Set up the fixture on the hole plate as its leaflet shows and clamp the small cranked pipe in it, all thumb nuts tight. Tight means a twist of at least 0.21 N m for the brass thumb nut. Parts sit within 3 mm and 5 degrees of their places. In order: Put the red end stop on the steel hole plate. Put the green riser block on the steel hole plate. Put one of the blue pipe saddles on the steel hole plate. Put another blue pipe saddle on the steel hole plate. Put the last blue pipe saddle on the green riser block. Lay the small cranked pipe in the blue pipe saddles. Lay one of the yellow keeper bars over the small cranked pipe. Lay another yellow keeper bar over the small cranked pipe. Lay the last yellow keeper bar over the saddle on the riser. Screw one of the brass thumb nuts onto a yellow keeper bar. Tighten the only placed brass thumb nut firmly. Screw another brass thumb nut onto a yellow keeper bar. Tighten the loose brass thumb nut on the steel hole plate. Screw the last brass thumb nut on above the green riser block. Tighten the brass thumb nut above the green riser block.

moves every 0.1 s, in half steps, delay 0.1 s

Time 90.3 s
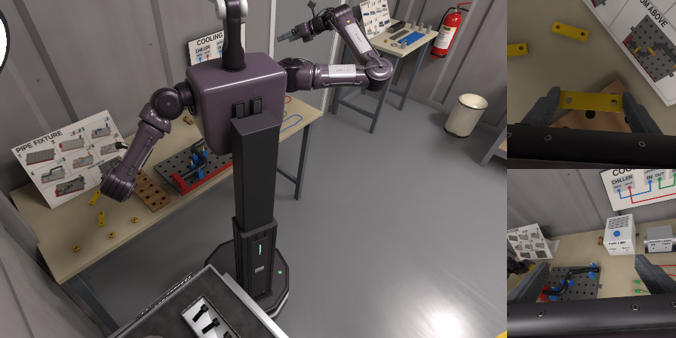C544 R533638603419550529549533580110e608630509 L356754510442582496494500600079e393683425

L583486563499528498500
L583488563501528497500
L585490559502528499500
L586490557500528500500
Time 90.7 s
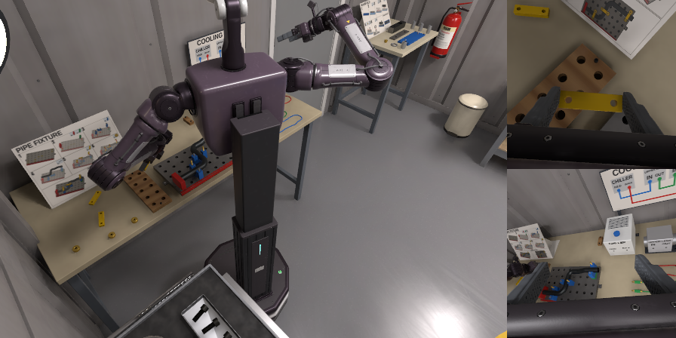C544 R533638603419550529549533580110e608630509 L378751526443582510518500598079e378679439

L589490557502528499500
L590492556501528497500
L591492553499530498500
L593494549500530500500
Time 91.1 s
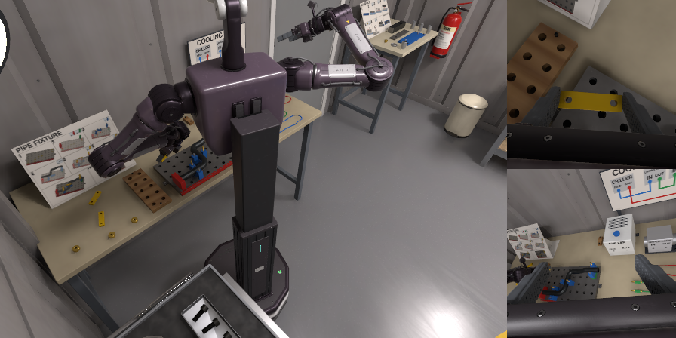C544 R533638603419550529549533580110e608630509 L397749538447582522539500592079e375683455

L594496547502528499500
L593496545502528499500
L594498542500528500500
L590502540499528498500
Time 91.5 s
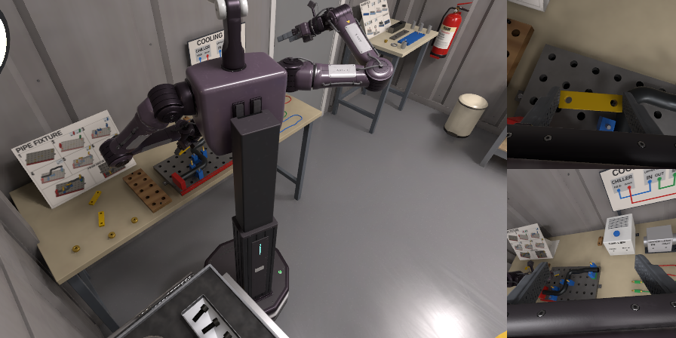C544 R533638603419550529549533580110e608630509 L419749549453582534558500581079e378687472

L572508530501528497500
L548512519502526499500
L521508508500516500500
L504502500
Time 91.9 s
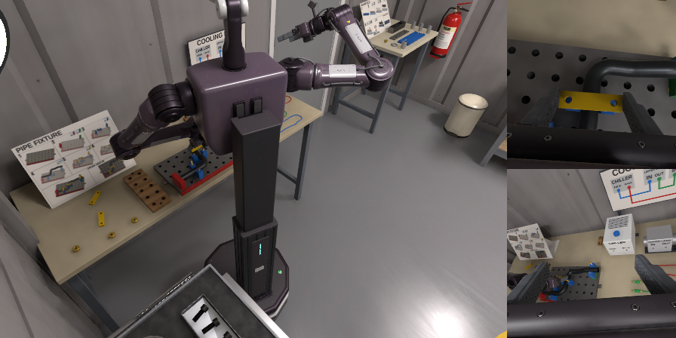C544 R533638603418550529549534580110e608630509 L430751554460582541572500570079e380688481

hold
hold
hold
hold
